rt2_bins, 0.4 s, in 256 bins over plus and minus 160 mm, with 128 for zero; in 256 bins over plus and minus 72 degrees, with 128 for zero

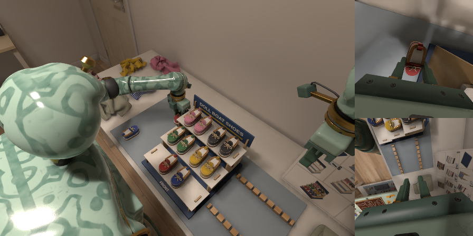R 504 -311 410, 0 0 -100, 100 0 0, 23. L 560 191 82, 1 -9 -100, -1 -100 9, 40. Base. Camera 145 -281 799, 42 50 -76, 75 -66 -2

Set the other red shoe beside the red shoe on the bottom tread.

0 128 128 128 128 128 128 201 109 120 196 128 128 128 175 128 128 128
